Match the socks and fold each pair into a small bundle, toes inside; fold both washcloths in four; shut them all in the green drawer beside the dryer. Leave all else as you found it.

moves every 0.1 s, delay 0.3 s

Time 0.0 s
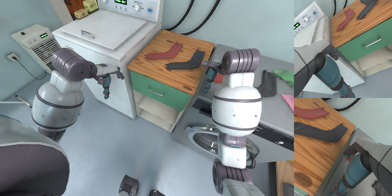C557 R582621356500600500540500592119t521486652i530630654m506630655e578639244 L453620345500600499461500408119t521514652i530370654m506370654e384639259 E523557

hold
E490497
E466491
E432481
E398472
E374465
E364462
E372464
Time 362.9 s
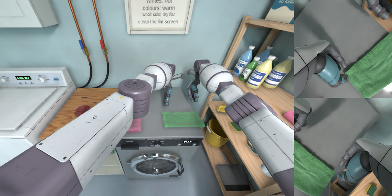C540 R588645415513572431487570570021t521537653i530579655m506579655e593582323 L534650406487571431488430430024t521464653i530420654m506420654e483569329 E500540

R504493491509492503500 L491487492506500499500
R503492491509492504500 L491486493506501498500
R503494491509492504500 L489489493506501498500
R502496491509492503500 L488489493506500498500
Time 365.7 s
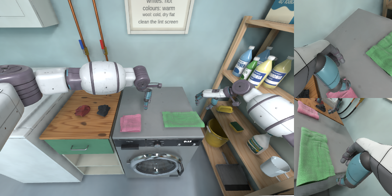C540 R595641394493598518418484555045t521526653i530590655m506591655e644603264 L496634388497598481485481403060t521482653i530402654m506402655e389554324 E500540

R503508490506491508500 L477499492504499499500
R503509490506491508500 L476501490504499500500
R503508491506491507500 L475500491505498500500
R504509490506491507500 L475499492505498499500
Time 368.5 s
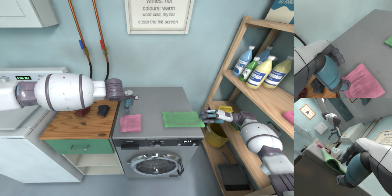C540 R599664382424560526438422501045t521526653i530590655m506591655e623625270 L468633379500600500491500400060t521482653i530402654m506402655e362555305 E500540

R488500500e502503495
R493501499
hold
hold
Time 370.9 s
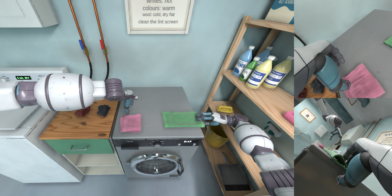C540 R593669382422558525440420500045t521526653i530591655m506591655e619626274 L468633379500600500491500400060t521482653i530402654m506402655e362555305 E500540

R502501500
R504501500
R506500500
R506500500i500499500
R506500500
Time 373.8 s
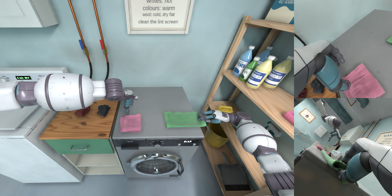C540 R594664382423558525440420500006t522542653i530568656m506567655e620626272 L468633379500600500491500400060t521482653i530402654m506402655e362555305 E500540

Rt502522494i499486495m501494497
Rt503532489i498481492m501492495
Rt503533488i498480491m501490495
Rt503533488
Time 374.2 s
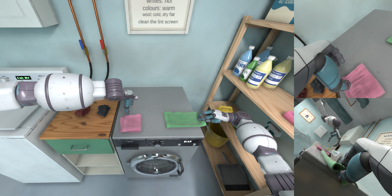C540 R593663382423558525440420500003t521540654i530563655m505563655e621626271 L468633379500600500491500400060t521482653i530402654m506402655e362555305 E500540

Ri493483492
hold
Ri497480491
hold
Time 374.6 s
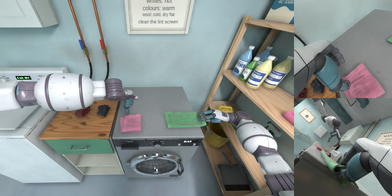C540 R593663382423558525440420500000t520543654i533562655m506563655e621626271 L468633379500600500491500400060t521482653i530402654m506402655e362555305 E500540

hold
hold
hold
R500497500500500498500
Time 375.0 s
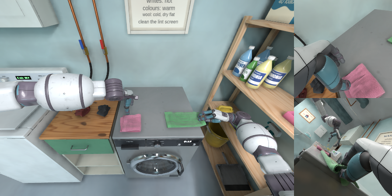C540 R593663382423558525440420500000t520543654i531563655m505563655e621626271 L468633379500600500491500400060t521482653i530402654m506402655e362555305 E500540

R499493500500500496500
R499488500500500494500
R498485499500500492500e515492490
R498482499500500490500e518490488
R496480499500500489500e518489489
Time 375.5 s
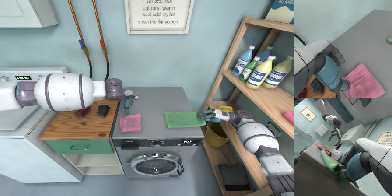C541 R593661382425561525437422500000t520543654i531563655m506563655e622626270 L468633379500600500491500400060t521482653i530402655m506402655e362555305 E500540

R494481499500500489500e517490490
R492480500500500489500
R491480500500500489500
R489480500500500489500
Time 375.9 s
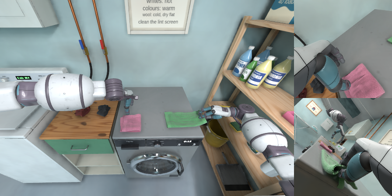C540 R592655382434571524427432500000t520543654i531563655m506563655e628623266 L468633380500600500491500400060t521482653i530402655m506402655e362555305 E500540

R488482500500500489500
R488485500500500489500
R487487500500499489500
R487488500500499489500m501490495
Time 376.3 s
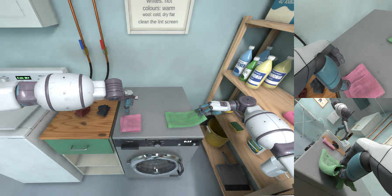C540 R589647382446581524417444501000t520543654i531562655m506563655e634618263 L468633379500600500491500400060t521482653i530402655m506402655e362554305 E500540

R486488500500500489500t504532488
R485490499500500489500
R485491499500500489500
R485492500501500489500
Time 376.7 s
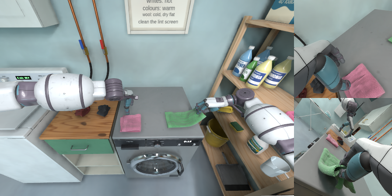C540 R584642382460588524409458500000t520543654i531562655m506562655e638613263 L468633379500600500491500400060t521482653i530402654m506402655e362555305 E500540

R485494500500500489500
R484498499500500489500
R485498500500500489500
R485499499500499489500
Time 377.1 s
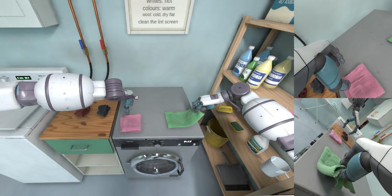C540 R579639382474593525404473500000t520543654i531562655m506562655e640609264 L468633379500600500491500400060t521482653i530402654m506402655e362555305 E500540

R485499499500499488500e500491511
R484500499500500488500e499491512
R484500500500500489500
R484499500500500489500
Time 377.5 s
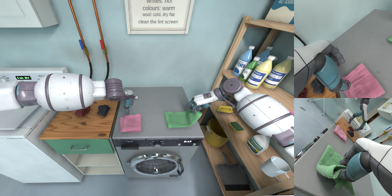C540 R574639381489596524401488500000t520542654i531562655m506562654e640607268 L468633379500600500491500400060t521482653i530402655m506402655e362555305 E500540

R484500499500500489500
R483500500500500489500
R483501500500500489500
R484502500500500488500
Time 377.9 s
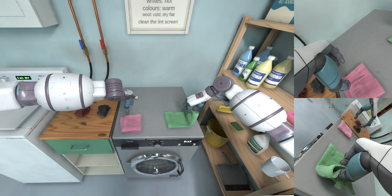C540 R568639381505597524400505500000t521542654i531562655m506561654e639604273 L468633379500600500491500400060t521482653i530402654m506402655e362554305 E500540

R484505499500500488500
R483506499500499488500
R483509499500499489500
R483509500500500489500
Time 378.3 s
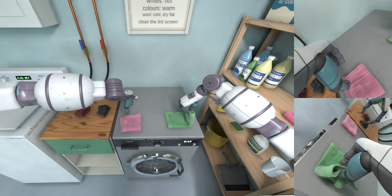C540 R562639381520595524402520501000t521542654i531561655m506561654e635603279 L468633379500600500491500400060t521482653i530402655m506402655e362554305 E500540

R483512499500500488500
R484511500500500488500
R484511500500500489500
R485511500500500489500
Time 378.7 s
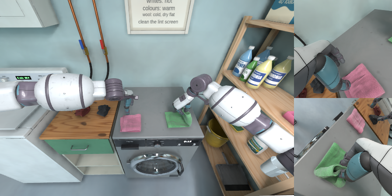C540 R556643381534591524406535500000t521542654i531561655m506561654e630604285 L468633379500600500491500400060t521482653i530402654m506402655e362554305 E500540

R485511499500500488500
R486512499500500488500
R486512499500500488500
R486512500500500489500
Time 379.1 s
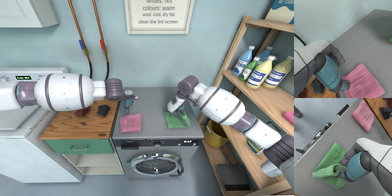C540 R551647381548584524413550500000t521542655i531561654m506560654e623605292 L468633379500600500491500400060t521482653i530402654m506402655e362555305 E500540

R487513500500500489500
R487512500500499488500
R487512499500499488500
R487513499500500489500
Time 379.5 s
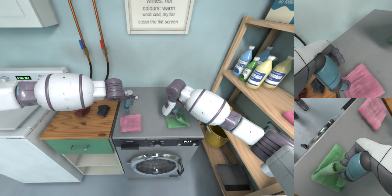C540 R546652381561575524422563501000t521542655i531561654m506560654e615606298 L468633379500600500491500400060t521482653i530402654m506402655e362555305 E500540

R488514499500500490500
R489511500500500490500
R492508501500500492500
R493506500500500495500
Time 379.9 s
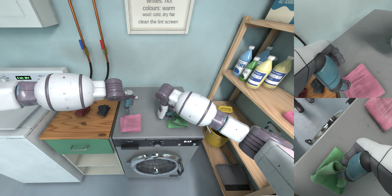C540 R541656381572565524433574500000t521542655i531561654m506560654e607607303 L468633379500600500491500400060t521482653i530402655m506402655e362554305 E500540

R497504500500500497500
hold
hold
hold
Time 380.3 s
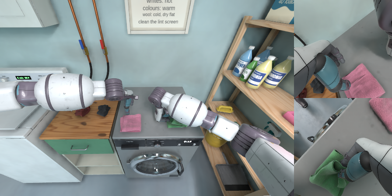C541 R538659381578557524441581500000t521541655i531561654m506560654e600608306 L469633379500600500491500400060t521482653i530402654m506402655e362554305 E500540

hold
R499498500 L494500498t500498500i500501500m500501500
R498496500t503528489i498487494m501497497 L488499495501499500500t500495500i500504500m500504500
R498495500t502512495i498503499m500508500 L480498491502499500500t501496500i500502500m500501500
R497496499t501497498i499517500m500516501 L474498488503499500500t501488499i499507499m500503499
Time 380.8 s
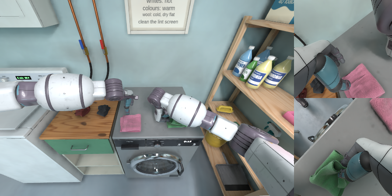C540 R538659381579557524441581500000t521541655i531561654m506560654e600608307 L468633379500600500491500400060t521482653i530402654m506402655e362555305 E500540

R496496499t500492499i499519500m500513500 L469498486504499499500t500499500i500502500m500502500e474497472
R494496500t501489500i499518500m500517501 L467499484504499499500t500497500i500503500m500503500
R493496500t500493501i500509500m500510501 L466499483503499500500t499504501i500499501
R493496500t500498500i500502500m500506501 L466500482503499500500
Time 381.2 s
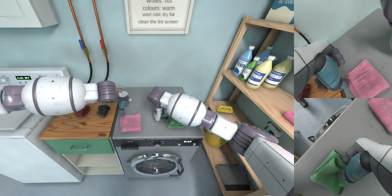C540 R537658381579557524441581500008t521543653i530570654m506571654e599608307 L460632376500600503492503400048t522474652i530407654m506405654e356555299 E500540

R490497500 L466499483504499500500
R486497500t500501500m500499500 L466500482504499500500t500501500e476498462
R483498500 L467500482503499500500e477495462
R484496500500500501500 L467500482503499500500
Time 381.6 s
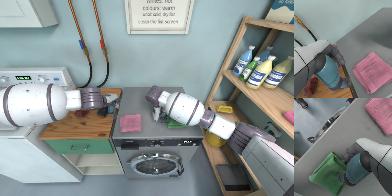C541 R534656381579557524441581500028t521534653i530582654m506582655e597608308 L446632369501600508494509401049t521477653i530406655m506407654e345554286 E500540

R487494500500500504500 L468502481504499500500
R489490500500500508500 L468502480506499500500
R490488500500500510500 L468502480507499500500
R491487500500500510500 L469504479507499500500
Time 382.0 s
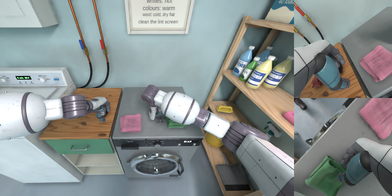C540 R528655381578558524441580500027t521534653i530582654m506582654e593608310 L433632362500599514495514401050t521477653i530406655m506407654e336553271 E500540

R495486500500502513500 L469506479506499500500
R499483501501504516500 L469507479506499499500
R503481501501505517500 L469508479507499499500
R504481501501505517500 L470509477507499500500
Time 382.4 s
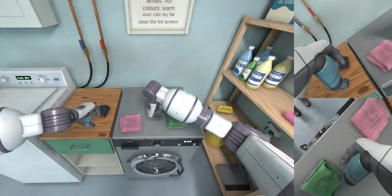C540 R524650381570568524430572500027t521534653i530582654m506582654e594608310 L420633355500597523496523403050t521477653i530406655m506407654e329554253 E500540

R505484500501506516500 L470510477507499500500
R505488500501507516500 L470510478507498500500
R505489501502507515500 L472511479506498500500
R506490501502506515500 L475510481505499500500
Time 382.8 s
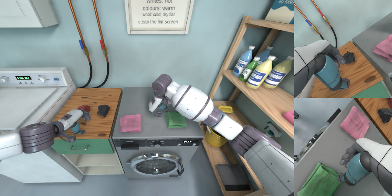C540 R524644381553582521416553506027t521534653i530582654m506582654e600610306 L408636346501595532498532405050t521477653i530406655m506407654e325553234 E500540

R506490500502506515500e518505483 L481508485504500500500
R507491500502506514500 L487506489503500500500
R504493500502504509500 L493503494502499500500
hold
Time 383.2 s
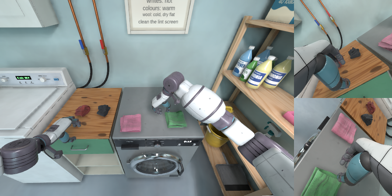C540 R525640381537591519407534515027t521534653i530582654m506582654e607613299 L397640339500592540499540408050t521477653i530406655m506407654e324549220 E500540

hold
R499501501
hold
hold
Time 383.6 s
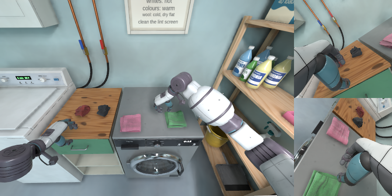C540 R526637381527594519405524520027t521534653i530582654m506582654e612614294 L394641336500591542500542409050t521477653i530406655m506407654e323548216 E500540

R504498500500502501500 L498503498502500500500t500498500i500503500m500501500
R507496500499505502500 L496507497503500500500t500495500i500506500m500505500
R511494499499507503500 L492512494505500500500i500506500
R514492499499509504500 L490514492507500500500t500495500i500506500m500505500
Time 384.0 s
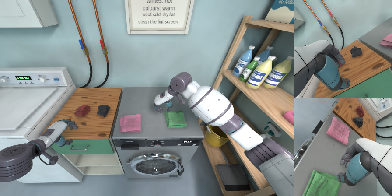C540 R526637381528594519405524520027t521534653i530582654m506582654e612614294 L395641337500591542500542409050t521477653i530406655m506407654e324548216 E500540

R518490499500511505500 L487517490509500500500t500496500i500504500m500505500
R520488499500512506500 L487518489510500500500t500496500
R522488498500512506500 L488521489510500500500t500498499i500503499m500501500
R523489497499513506500 L489520491510500500500t501493498i500506498m500502499
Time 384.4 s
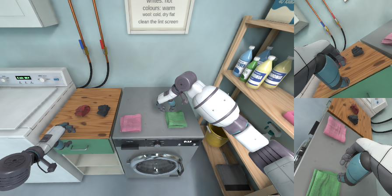C541 R531635380525596515407520530027t521534653i530582654m506582654e614614292 L391645334500587549500549413038t521472653i530414655m506412654e324548215 E500540

R523489498499513506500 L489520492510500500500t500501500i500501500m500499500
R524490498499513506500 L489520493510500500500t500497500i500502500m500501500
R524490498500512506500 L490521492510500500500t500494500i500503500m500502500
R526490497500512506500 L492520494510500501500t501491498i500505498m500504499
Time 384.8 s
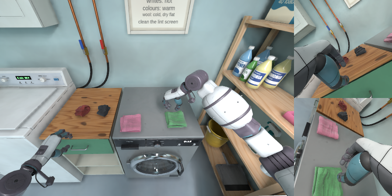C540 R539630379519598511412512546027t521534653i530582654m506582654e621614286 L386652331500579561500561421029t522467652i530419654m506416654e324550217 E500540

R526490497500512506500 L493520494510500501500t500503501i500497501m500500501
R527490496500513506500 L494520496510500500500t499506501m500498501
R526491496500513505500 L494520497509500500500m500498501
R527491496500512505500 L495520499509499500500i500498500
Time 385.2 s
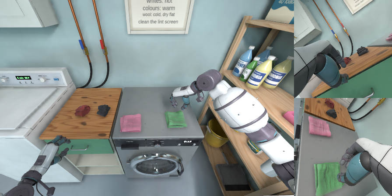C540 R549626378512599508420505560027t521534653i530582654m506582654e627614279 L383660328500570572500572430020t522461652i530422653m506418654e324554223 E500540

R527491496501511504500 L497520499508499500500
R529492495501511503500 L498520499508500500500
R530491495502511503500 L498520499508500501500
R530491494502511503500 L497520499508499501500
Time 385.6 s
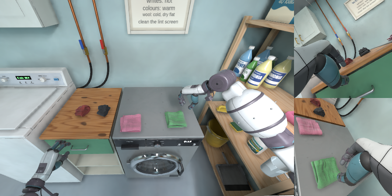C540 R559622377505600507432499573027t521534653i530582654m506582654e634613271 L380667328501559580500580441031t521468653i530416655m506416655e326562232 E500540

R531492494502512503500 L498520499507499500500
R531492494502512502500 L498519499507500500500
R532492493502511502500 L498519500508500500500
R533492493502511503500e514494474 L498520500508499500500e511529510
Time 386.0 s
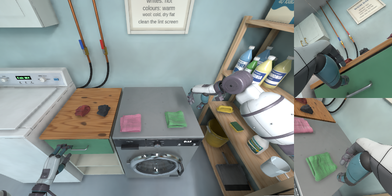C540 R571619374502600509444494583027t521534653i530582654m506582654e641610262 L379675327500550587500587450032t521468653i530416655m506416655e329572241 E500540

R534493493502511503500e513495474 L498520501507499500500e511530505
R534493492502511503500 L498520500507499501500
R534492492502511502500 L498519501508500501500
R535492492502511502500 L499519501508500500500
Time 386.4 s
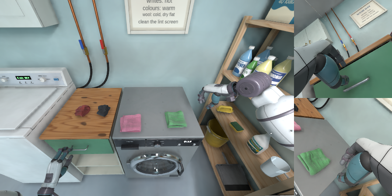C541 R584615372499599512459489590027t521534653i530582654m506582654e647607252 L379682327501541591500591459032t521468653i530416655m506416655e333583247 E500540

R533494493502511502500 L499518502507500500500
R530495494502510502500 L499516502506499500500e513524503
R524496495501507502500 L500513501505499500500e510520498
R518497496501505501500 L500510500503499500500e508515496
